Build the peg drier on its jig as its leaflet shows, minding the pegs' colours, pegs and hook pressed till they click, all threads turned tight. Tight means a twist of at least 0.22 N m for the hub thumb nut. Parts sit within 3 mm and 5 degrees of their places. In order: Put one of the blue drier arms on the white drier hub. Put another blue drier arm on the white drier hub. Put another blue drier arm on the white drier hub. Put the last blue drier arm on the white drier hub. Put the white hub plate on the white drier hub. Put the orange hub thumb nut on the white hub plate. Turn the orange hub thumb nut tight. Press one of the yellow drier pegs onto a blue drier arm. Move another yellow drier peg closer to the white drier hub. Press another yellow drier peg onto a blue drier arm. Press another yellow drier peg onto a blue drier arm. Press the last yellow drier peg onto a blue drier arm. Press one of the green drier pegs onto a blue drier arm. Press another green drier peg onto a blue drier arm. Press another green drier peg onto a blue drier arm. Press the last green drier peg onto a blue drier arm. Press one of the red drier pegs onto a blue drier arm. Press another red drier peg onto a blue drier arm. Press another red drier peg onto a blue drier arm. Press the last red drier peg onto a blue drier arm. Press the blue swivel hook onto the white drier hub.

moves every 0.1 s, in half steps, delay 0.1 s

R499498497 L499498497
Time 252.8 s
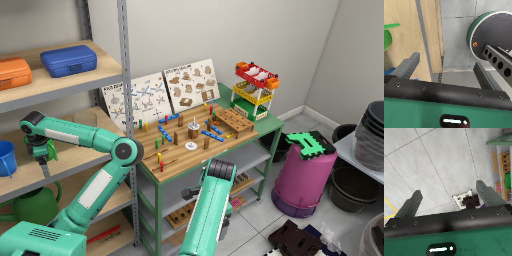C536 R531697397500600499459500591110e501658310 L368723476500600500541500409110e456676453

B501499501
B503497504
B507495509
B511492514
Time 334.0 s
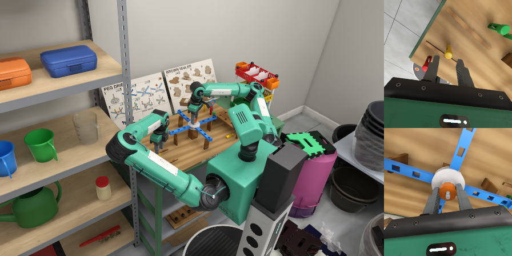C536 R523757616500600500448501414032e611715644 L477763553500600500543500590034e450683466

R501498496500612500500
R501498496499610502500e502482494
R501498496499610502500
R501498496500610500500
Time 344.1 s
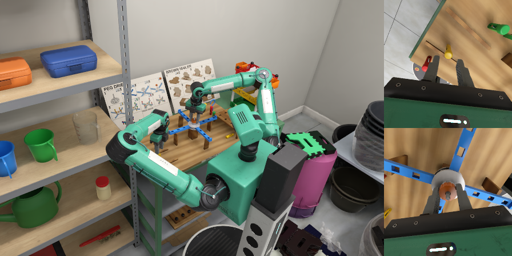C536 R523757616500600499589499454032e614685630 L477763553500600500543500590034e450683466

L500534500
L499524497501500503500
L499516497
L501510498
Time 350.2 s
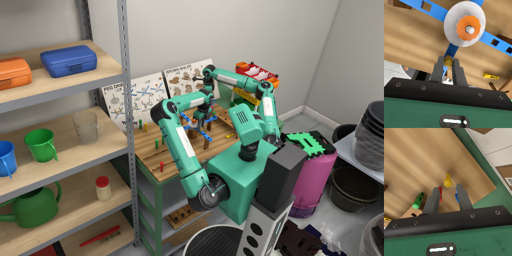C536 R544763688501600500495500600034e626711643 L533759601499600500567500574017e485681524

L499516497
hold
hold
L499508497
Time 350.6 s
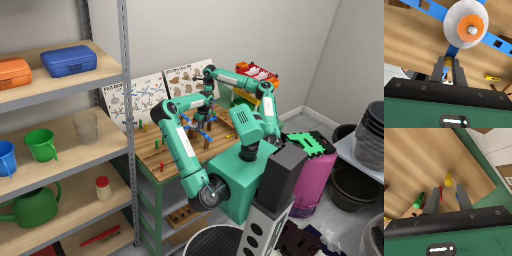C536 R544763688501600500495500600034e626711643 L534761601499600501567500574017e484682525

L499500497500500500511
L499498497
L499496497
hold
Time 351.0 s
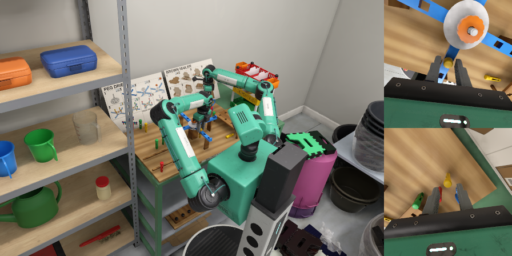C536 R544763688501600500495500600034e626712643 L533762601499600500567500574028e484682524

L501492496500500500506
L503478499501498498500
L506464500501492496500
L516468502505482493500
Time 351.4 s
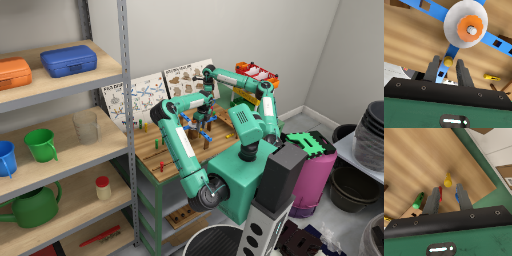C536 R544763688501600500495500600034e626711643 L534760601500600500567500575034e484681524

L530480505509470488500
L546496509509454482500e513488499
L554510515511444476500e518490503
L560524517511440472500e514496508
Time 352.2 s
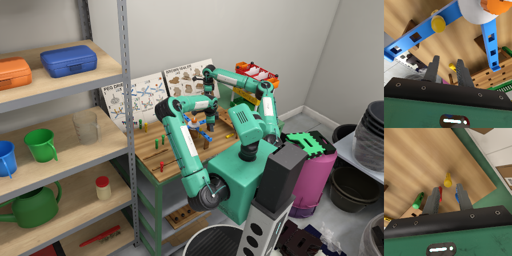C536 R544763688501600500495500600034e626711643 L553763607522596519501481598034e490677524

L561538515500444461500
L561538515498446461500
L556536515495448462500
L545528511495460468500
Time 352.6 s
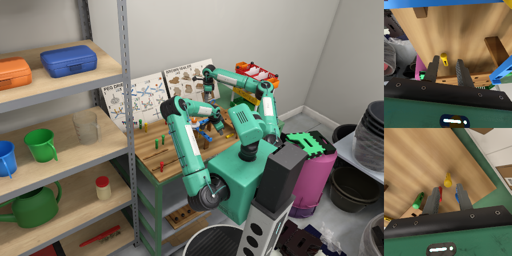C536 R544763688501600500495500600034e626711643 L566771611536588531455488588034e496678528

L529518507496474477500
L513508501499486487500
L503502497
hold
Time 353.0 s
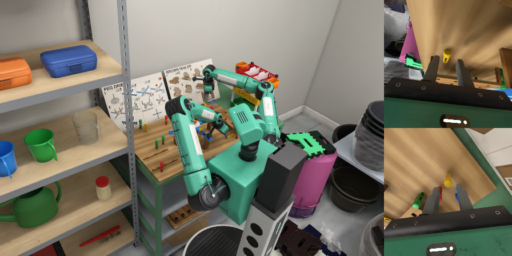C536 R544763688501600500495500600034e626711643 L573776613544582537435500576034e500679531

hold
hold
L501498498
L503498497
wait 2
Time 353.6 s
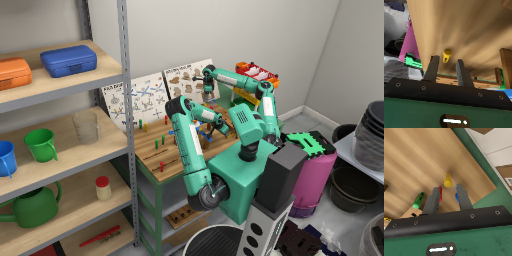C536 R544763688501600500495500600034e626711643 L573776613544582537435500576034e500679531

L499498497
hold
L501502498
L509518505500502500500
L515532512500504500500
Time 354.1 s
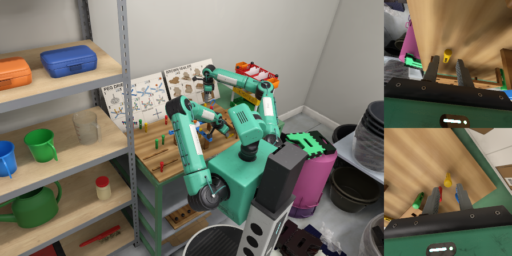C536 R544763688501600500495500600034e626711643 L573777613544582537435500576034e500679531

L516534515
L513526509
L509514505
L506508500
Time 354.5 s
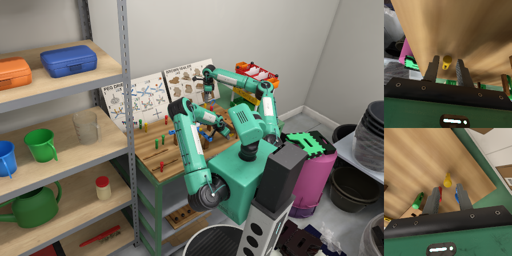C536 R544763688501600500495500600034e626711643 L577784616544582536436500577034e502685536

L503504499e497514507
L501502498500500500466e493512506
Le496508505
hold
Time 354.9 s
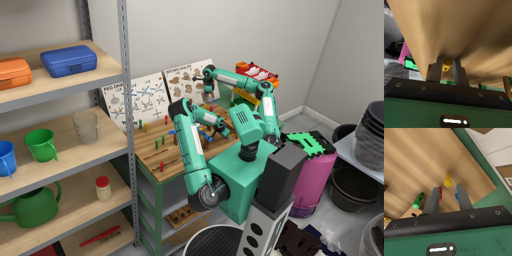C536 R544763688501600500495500600034e626711643 L577785617544582536436500577018e503686538

hold
hold
Le483518506
Le469530507
Le462538509
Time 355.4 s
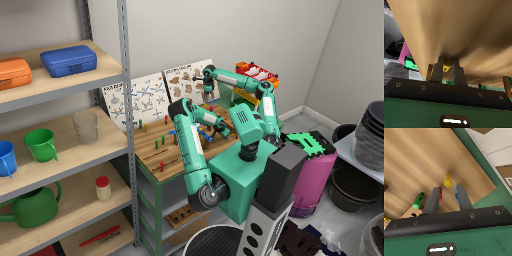C536 R544763688501600500495500600034e626711643 L577785617544582536436500577017e500688538

Le460544510
Le458548509
Le458554509
Le455562511
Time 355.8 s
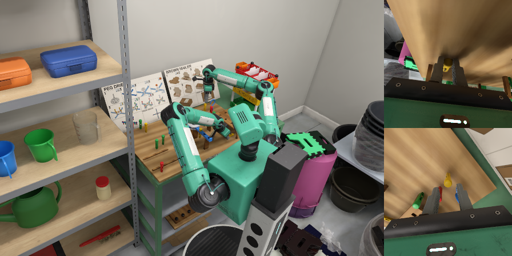C536 R544763688501600500495500600034e626711643 L577785617544582536436500577017e494695539

Le455570511
L499500497e458574509
Le462580509
Le467586509
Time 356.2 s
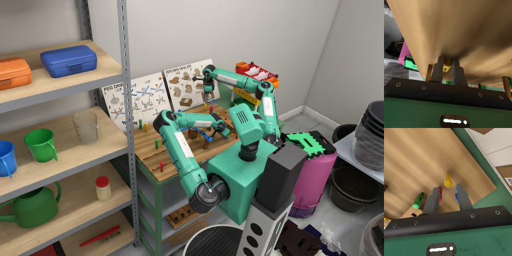C536 R544763688501600500495500600034e626711643 L577785617544582537436500577017e484708541

Le473592509
Le476596506
L499500497e481598504
Le489596502
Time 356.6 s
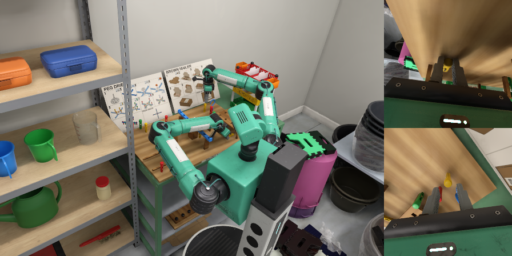C536 R544763688501600500495500600034e626711643 L577785617544582537436500577017e478726542

Re493506502 Le499598504
L501500496e507600503
L500498496e506564500
L497494492500498500500e501524498
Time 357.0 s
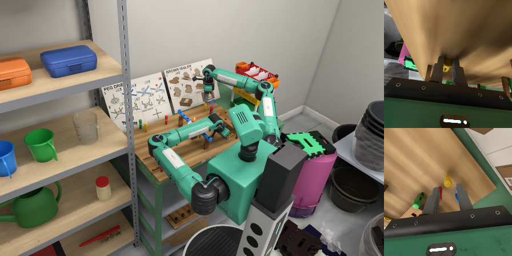C536 R544763688501600500495500600034e626712643 L577785617545582537436500577017e477747542

L492492488
L485490483500500500500
L479490481
L478490479
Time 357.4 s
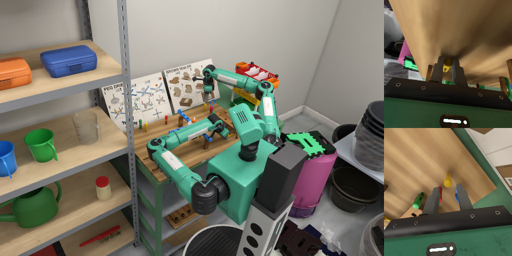C536 R544763688501600500495500600034e626712643 L575784615544582537436500577017e475749541

L485476483
L493458491502504501500
L497456497509512505500
L496464499515522510500
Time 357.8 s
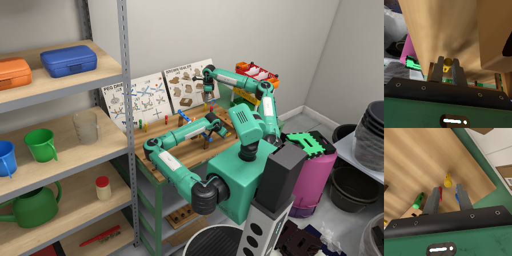C536 R544763688501600500495500600034e626712643 L572777612545582537438499578017e471746539

L494474500524534516500
L489482500532546523500
L487486501533552530500
L487488501533554536500
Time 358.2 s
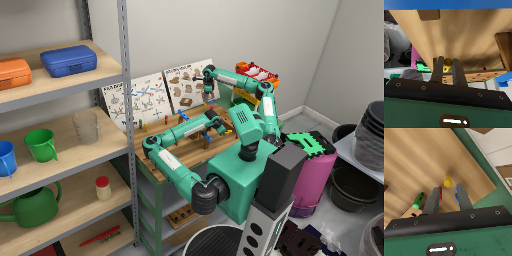C536 R544763688501600500495500600034e626712643 L570773613545580539459479589017e470743538

L487490501532552540500
L485490501530550544500
L483490500529548548500
L482488502526544551500
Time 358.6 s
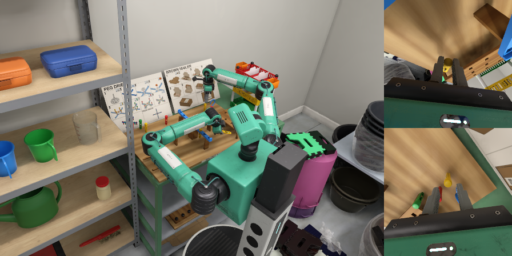C536 R544763688501600500495500600034e626712643 L566771614536583543511450586017e470733538

L482488502524540554500
L482488502523538558500
L480488503522534560500
L479488505521530562500
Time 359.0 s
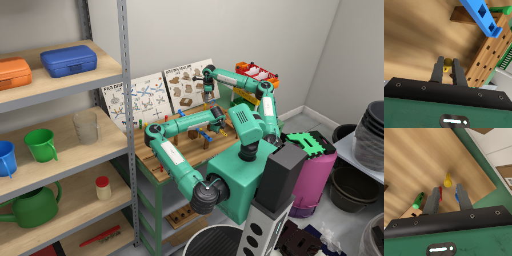C536 R544763688501600500495500600034e626712643 L563769615518585549552449569017e473723538

L480486503520526565500
L480484503519522567500
L480488503517516562500
L480492503514510557500
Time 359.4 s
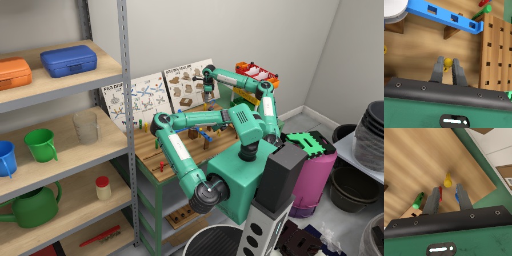C536 R544763688501600500495500600034e626712643 L557767616486577562586478547017e485704540

L485504501511506543500
L492514499508502529500
L494514498
L499504497500500504500
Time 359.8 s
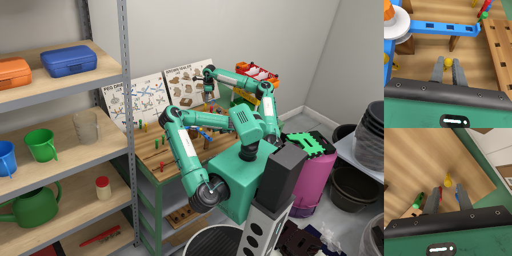C536 R544763688501600500495500600034e626712643 L555768617469566568591499542017e492699541

hold
L501498496
hold
hold
L499504497
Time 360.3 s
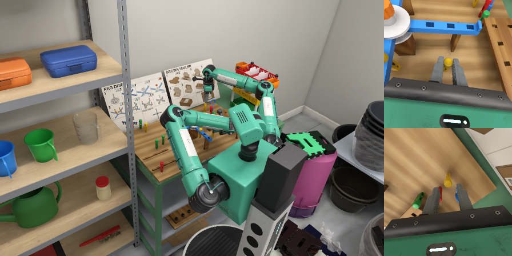C536 R544763688501600500495500600034e626712643 L555769617468565568591501542017e493699541

L501510498
L501508498
hold
hold
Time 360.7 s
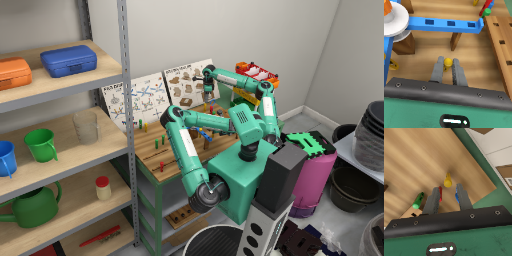C536 R544763688501600500495500600034e626712643 L554770617468565569591501542017e493700542

hold
L501500496
L501502496
L499502497
L499502497
